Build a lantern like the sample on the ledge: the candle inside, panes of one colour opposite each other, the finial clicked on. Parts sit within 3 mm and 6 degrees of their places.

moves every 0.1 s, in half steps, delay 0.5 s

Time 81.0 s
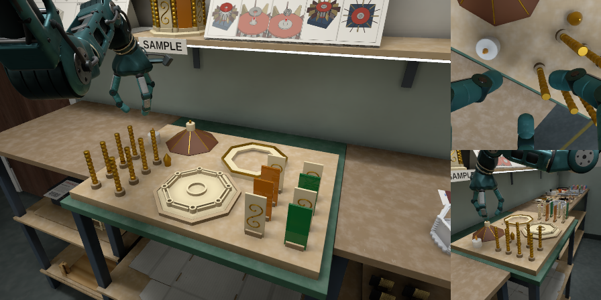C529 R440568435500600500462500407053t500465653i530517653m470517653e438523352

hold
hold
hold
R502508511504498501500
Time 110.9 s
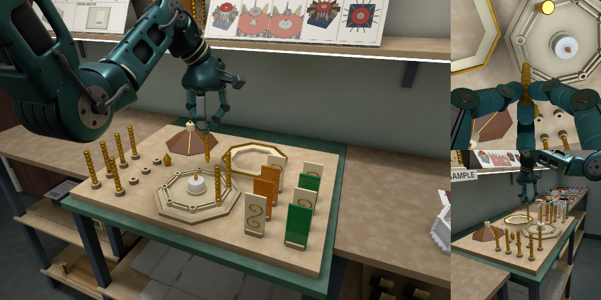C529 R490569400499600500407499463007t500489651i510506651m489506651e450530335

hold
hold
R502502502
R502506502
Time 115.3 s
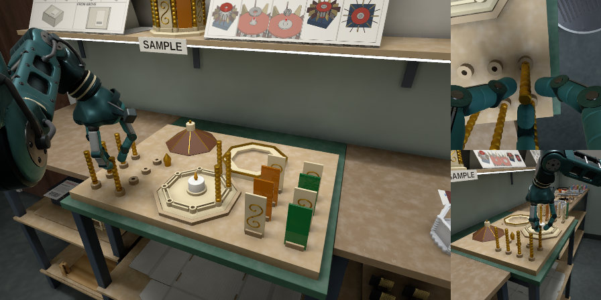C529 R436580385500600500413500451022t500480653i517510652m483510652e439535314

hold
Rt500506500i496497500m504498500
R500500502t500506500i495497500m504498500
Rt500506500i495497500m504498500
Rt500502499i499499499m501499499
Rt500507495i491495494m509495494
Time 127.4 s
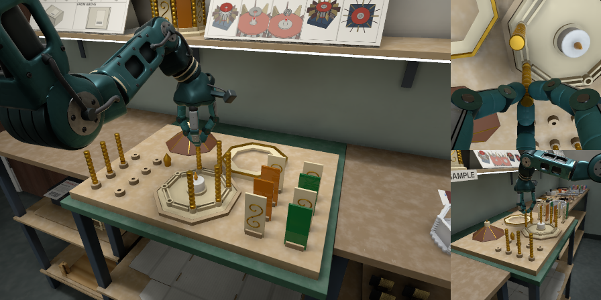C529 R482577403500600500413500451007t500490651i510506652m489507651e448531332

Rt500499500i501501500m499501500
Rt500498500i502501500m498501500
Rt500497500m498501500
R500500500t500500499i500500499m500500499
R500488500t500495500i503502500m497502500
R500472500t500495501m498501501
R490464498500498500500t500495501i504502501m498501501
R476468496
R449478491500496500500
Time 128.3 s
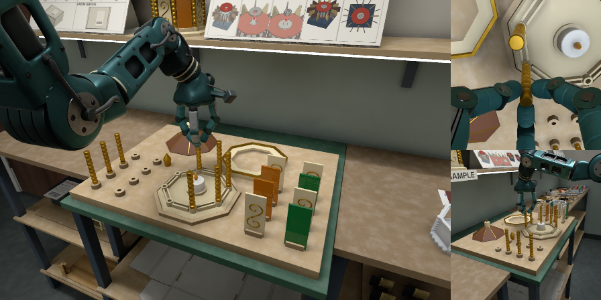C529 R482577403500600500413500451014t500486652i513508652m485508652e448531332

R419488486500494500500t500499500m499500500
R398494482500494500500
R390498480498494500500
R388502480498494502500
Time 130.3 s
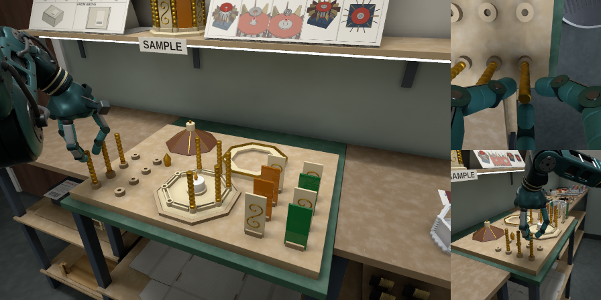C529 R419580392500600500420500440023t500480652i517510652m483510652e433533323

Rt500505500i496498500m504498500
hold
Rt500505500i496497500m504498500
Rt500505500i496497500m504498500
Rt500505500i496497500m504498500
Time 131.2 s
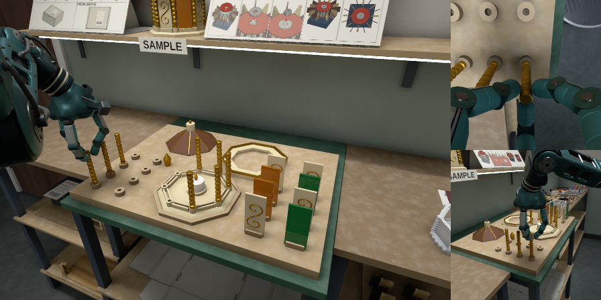C529 R419580392500600500420500440014t500485652i513508652m486508652e433533323

R500498500
R500486500
R502472500
R506464499
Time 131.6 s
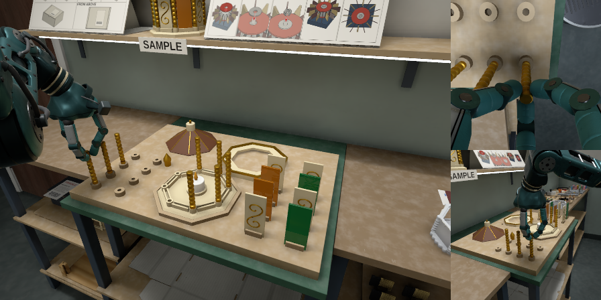C529 R419580392500600500420500440010t500487653i512507653m489506653e433533323

R513464494
R535472484
R561480474
R583486466
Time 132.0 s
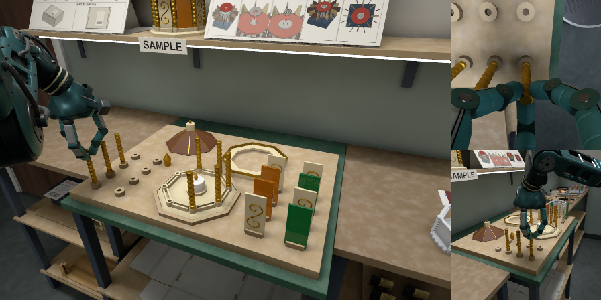C529 R419579392500600500420500440008t500488652i511506652m490506652e433533323

R596490460
R603492456
R603494456t500512494i485490490m514491491
R603496457t500514493i483489489m516490490
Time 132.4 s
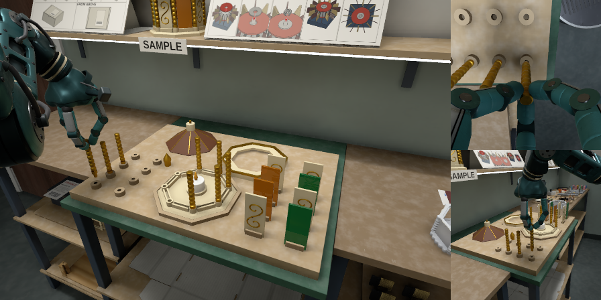C529 R422572391500600500420500440008t500488652i511506652m490506652e434533323

R601500457t500515492i481488487m518489488
R590504461i481488487
R575510469i481488487
R548518480i481488487
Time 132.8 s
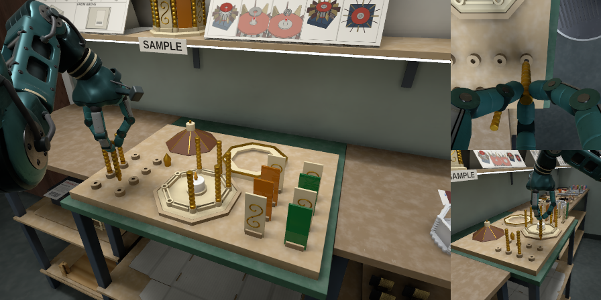C529 R441570383499600500420500440008t500488652i511506652m490506652e440535312

R524526490t500512494i484490490m515491491
R509518497t500510495i487491492m512493492
Ri487491492
Ri487491492
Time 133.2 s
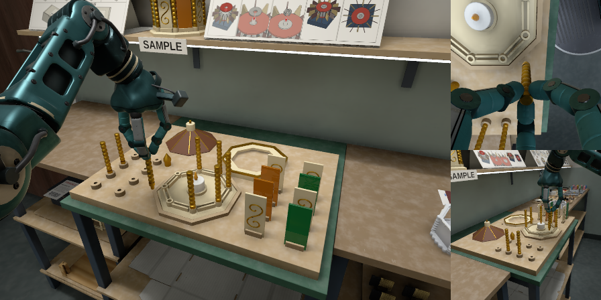C529 R462569374499600500420499440007t500489652i511506652m490506652e440534302

R500500500i487491492
hold
R502502500
R502502498
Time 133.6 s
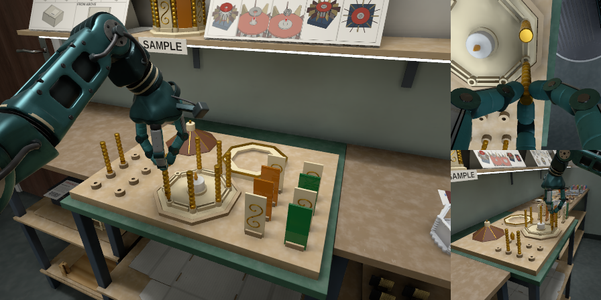C529 R468573371500600500420500440007t500489652i511506652m490506652e438534299

R502506498
R500512500
R500518500
R500520500
hold
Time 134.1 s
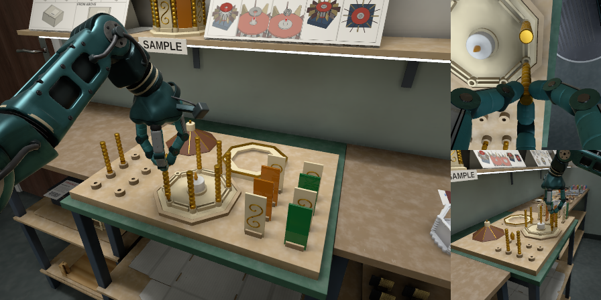C529 R469574371500600500420500440008t500489652i511506652m489506651e438534299

R500504500
Rt500511494i486490491m513492492
Rt500510495i487491492m512492493
Rt500508496i489493494m510494495
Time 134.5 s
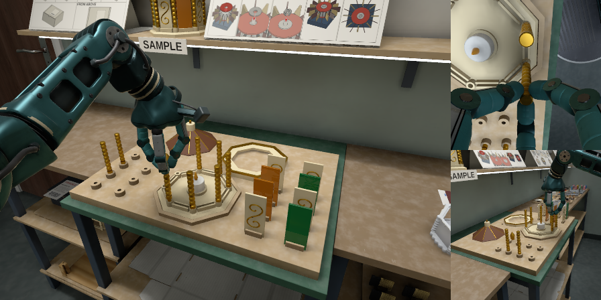C529 R469576371500600500420500440008t500489652i511506652m489506651e438534299

Rt500503499i496497498m504498498
R500500500t500499500i501500500m499500500
Rt500499500i501501500
Rt500498500i501501500m499501500
Rt500498500i502501500m498501500
R500500500t500498500
R500496500t500498500
R500484500t500496500i503502500m497502500
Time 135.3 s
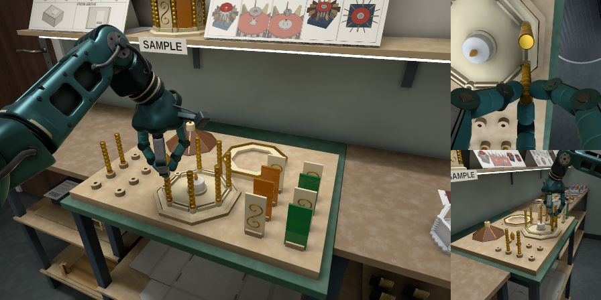C529 R469577371500600500420500440010t500487652i512507652m488507652e438534298

R498470502t500496500
R492466509
R482472521
R462482542
R444490561
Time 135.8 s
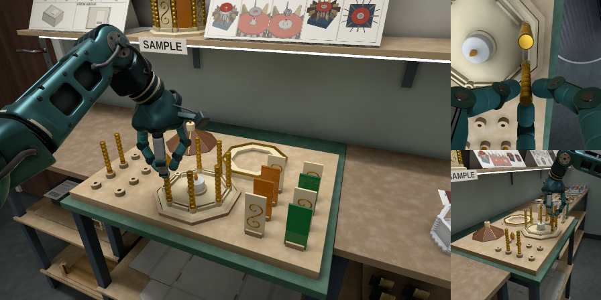C529 R469577371500600500420500440016t500484652i514508652m486508652e438534298

R432496573
R427500578i501500500
R425502580
R424504582
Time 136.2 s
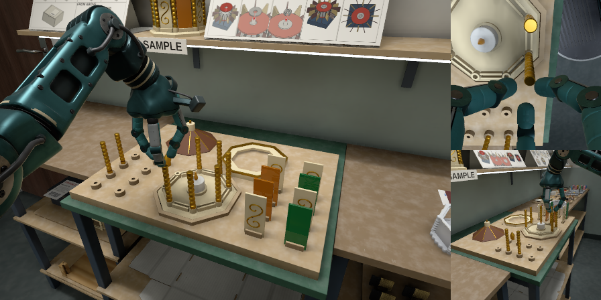C529 R466570374500600500420500440022t500481652i516509652m484509652e439534301

R424504582
R425506580
R430508575
R437512568
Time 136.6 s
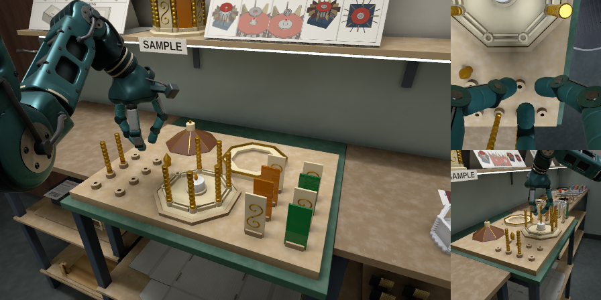C529 R452570389500600500420500440022t500481652i517510652m484509652e440535314

R455520547
R473528528
R490534510
R499534504
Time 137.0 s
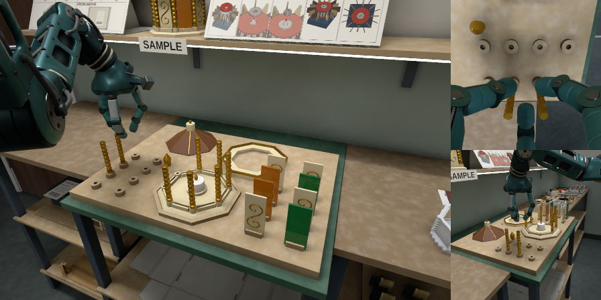C529 R437571406500600500420500440022t500481652i517510652m484509652e436532331

R502524498
hold
hold
hold
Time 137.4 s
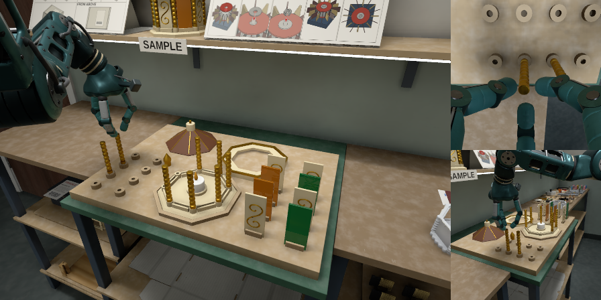C529 R428576415500600500420500440022t500481652i517510652m484509652e432528341

hold
R502500502t500502500i498499500m501499500
Rt500504500i496498500m503498500
Rt500504500
Rt500504500i496497500m503498500
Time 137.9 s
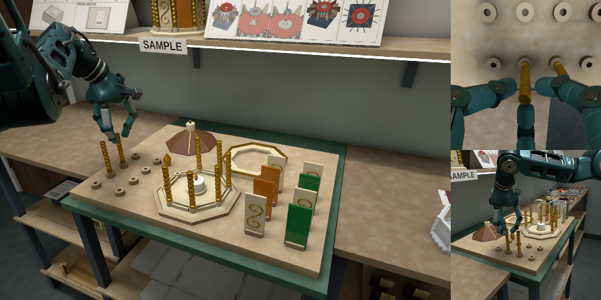C529 R428580415500600500420500440022t500481652i517510652m484509652e432528341

Rt500504500i496497500m503498500
Rt500504500i496497500m503498500
Rt500504500i495497500m504498500
Rt500503498i495497497m504498498
Rt500508495i488493492m511493493
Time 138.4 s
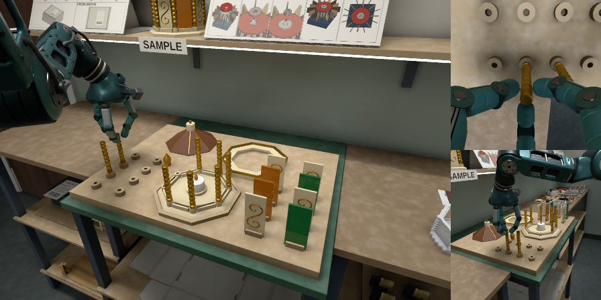C529 R429580415500600500420500440016t500484652i514508652m486508652e432528341

Rt500514491i481489486m518489487
R500498500t500515491i481489486m519489487
R500488500t500514492i481489487
R500476498
R502466498
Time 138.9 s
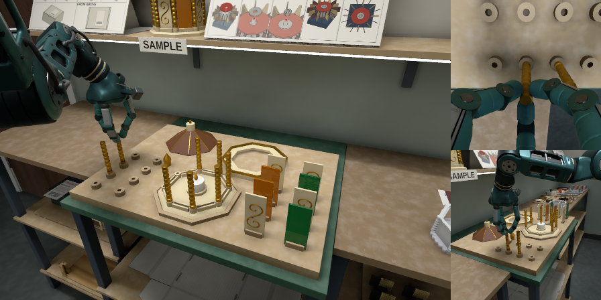C529 R429580415500600500420500440009t500487652i511506653m488507653e432528341

R507466497
R522470492
R542478483
R564484473
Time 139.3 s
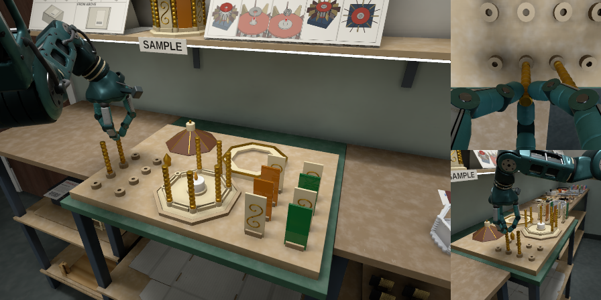C529 R429578415500600500420500440007t500489651i510506652m489506651e432528341

R582488464
R591490459
R593494460
R592496462
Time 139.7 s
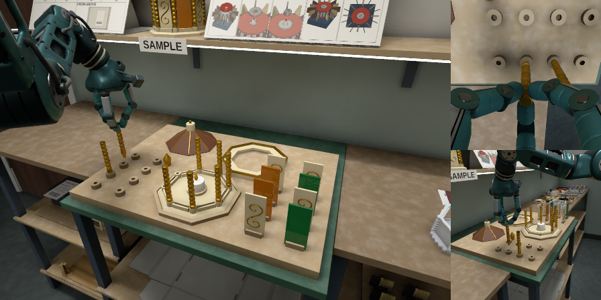C529 R432572414500600500420500440007t500489651i510506652m489506651e432528341

R588500463
R575506469
R557510476
R535518484
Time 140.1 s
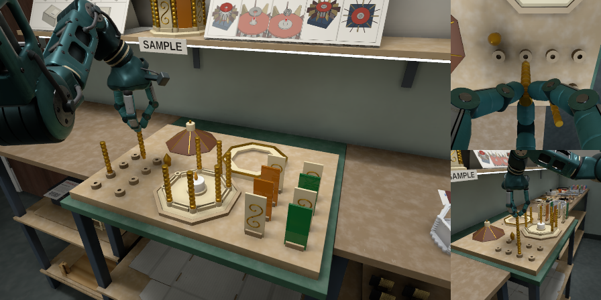C529 R448569406500600500420500440007t500489651i510506652m489506651e438531334

R518524493
R507518497
R500506500
hold
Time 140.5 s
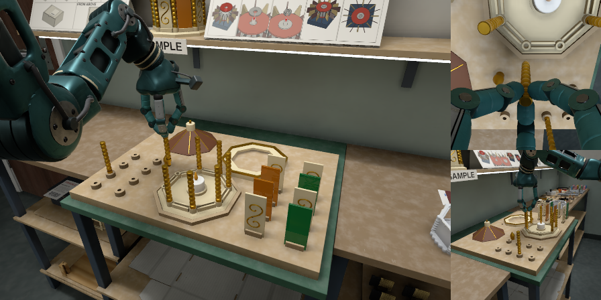C529 R465570399499600500420500440007t500489651i510506652m489506651e443533327

hold
R500500500
R498502500
R498508500
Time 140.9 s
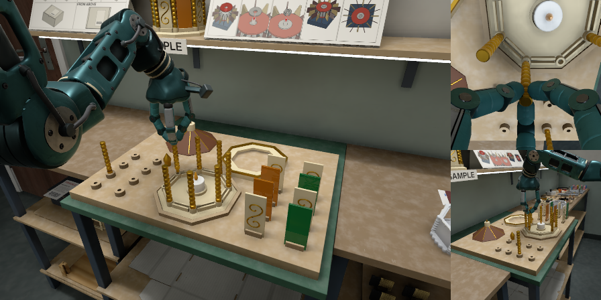C529 R469574398500600500420500440007t500489651i510506652m489506651e443533324

R500514500
R500518500
R500518498
R500512498
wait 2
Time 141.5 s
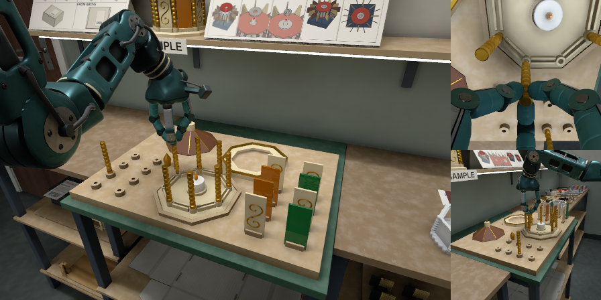C529 R469574398500600500420500440007t500489651i510506652m489506651e443533324

Rt500510495i486492491m514491491
R500500502t500503498i495497497m505497497
Rt500499500i501500500m499500500
R500500500t500499500
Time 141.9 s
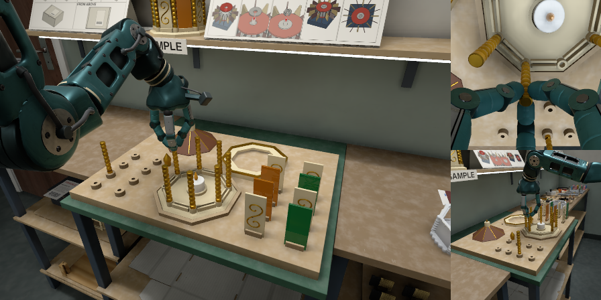C529 R469577397500600500420500440007t500489651i510506652m489506651e443533323

Rt500499500i501501500m499501500
Rt500498500i502501500m498501500
R500498500
R500484500t500497500i503502500m497502500
R498470502t500497500i504502500
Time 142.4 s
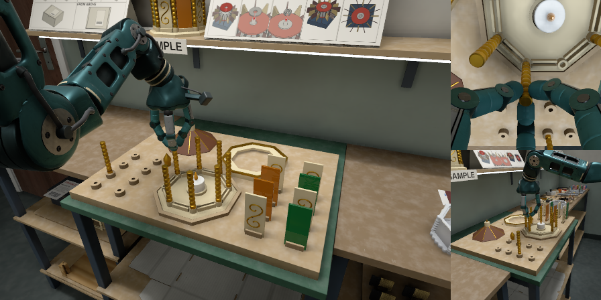C529 R469577398500600500420500440010t500487651i511506652m488507652e443533323

R489466502t500497500
R475470504t500497500
R450480507t500498501
R425490511m499501501
R406498512
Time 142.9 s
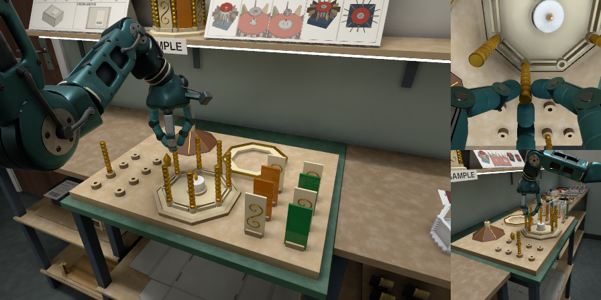C529 R469576397500600500420500440015t500485652i513508652m485508652e443533323

R396502512i501500500
R394506514
R396508514
R403510511
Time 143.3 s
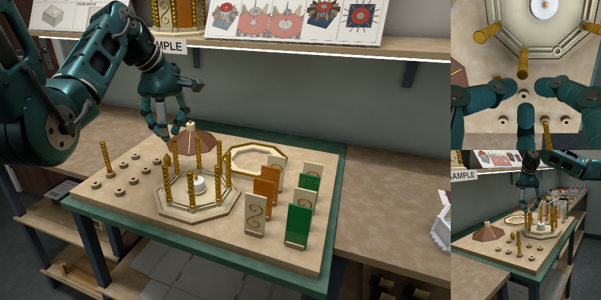C529 R463570398500600500420500440021t500481652i516509652m484509652e442533325

R415512511
R440522508
R464530506
R486536501
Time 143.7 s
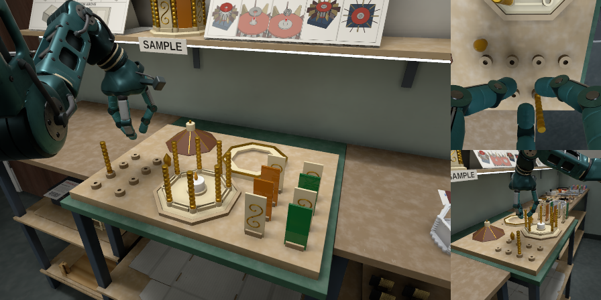C529 R443570401501600500420501440023t500480653i517510652m483510653e438533328

R496534499
R502522498
hold
hold
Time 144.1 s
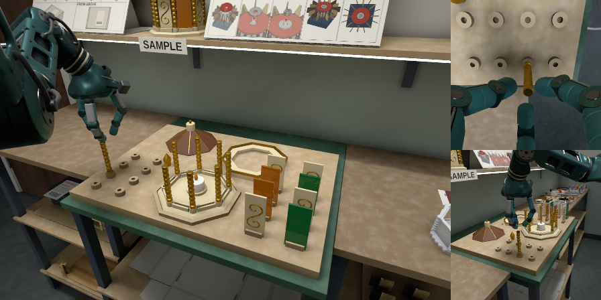C529 R425573403501600500420501440023t500480653i517510652m483510653e432531332

hold
R500500502
Rt500503500i498499500m503498500
Rt500505500i496498500m505497500
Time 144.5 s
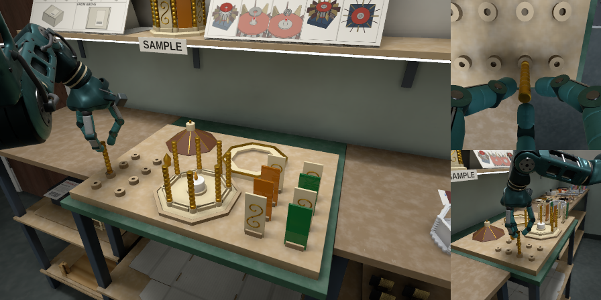C529 R423580403500600500420500440023t500480653i517510652m483510653e432531332

Rt500505500
Rt500505500i496498500m505497499
Rt500505500i496498500m505497499
Rt500505500i496498500m505497500
Rt500503498i496498498m504498498
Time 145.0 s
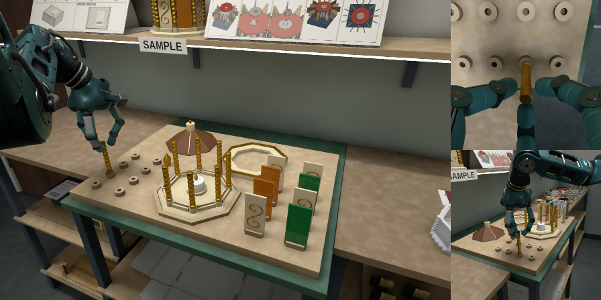C529 R423580404500600500420500440020t500482653i516509652m484509653e432531332

Rt500508495i489494493m511494493
Rt500514491i482489488m518490487
Rt500516491i480489487m519489486
R500498500t500515492m519489487
